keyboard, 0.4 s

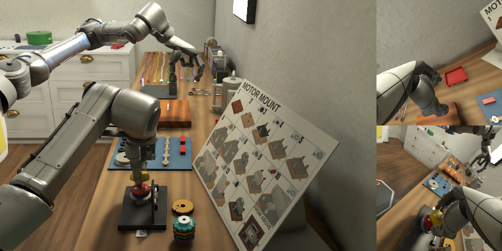R -112 442 719, 0 100 2, -3 -2 100, 41, tips 14 22 134, 25 78 135, 7 80 136, -11 47 60. L -3 331 1174, 3 100 0, -98 2 -21, 63, tips 12 -11 134, 26 -90 135, 7 -91 135, -11 -43 71. Base. Camera 536, 1 40 92, 100 -2 0

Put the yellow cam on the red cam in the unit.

R> f23 x15
